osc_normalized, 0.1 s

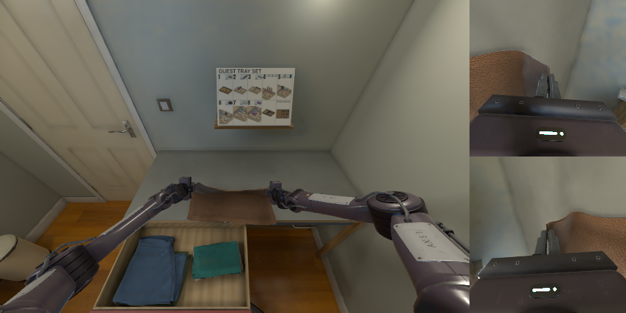R 661 -201 917, 74 4 -67, -67 0 -74, 4. L 675 240 933, 74 -9 -67, 67 0 74, 3. Base. Head 0 43. Camera 141 0 1653, 73 0 -69, 0 -100 0

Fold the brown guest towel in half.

[-0.046, 0.003, 0.006, 0.000, 0.009, 0.000, 1.00, -0.053, 0.002, 0.007, 0.002, 0.006, 0.001, 1.00, 0.000, 0.000, 0.000, 0.000, 0.000]
